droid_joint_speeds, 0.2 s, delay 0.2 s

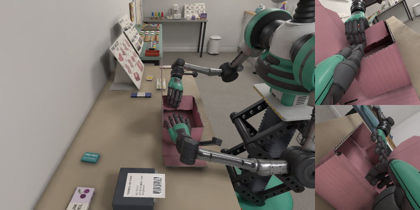R joints 20 25 -13 102 77 -79 -78, 463 -94 48, 24 32 -92, -9 95 30, 60, tips 15 9 125, 21 84 126, 4 84 125, -12 85 122, -27 86 109. L joints 16 25 -9 92 89 -80 -69, 438 115 11, -6 -48 -87, -21 86 -46, 27, tips 48 -106 74, 27 -143 97, 4 -153 102, -18 -145 98, -40 -124 84. Torso joints 241. Base. Camera 530 701 560, 2 -84 -55, -100 -2 0

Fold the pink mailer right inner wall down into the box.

[-0.31, 0.01, 0.20, 0.18, 0.21, 0.22, -0.64, 0.40, 0.000, 0.000, 0.000, 0.000, 0.000, 0.000, 0.000, -0.012, 0.000, 0.000, -0.011, 0.000, 0.000, -0.013, 0.000, 0.00, 0.00, 0.00, 0.00, 0.00, 0.00, 0.00, 0.71, 0.000, 0.000, 0.000, 0.000, 0.000, 0.000, 0.000, 0.000, 0.000, 0.000, 0.000, 0.000, 0.000, 0.000, 0.000, 0.000, 0.000, 0.000, 0.00]
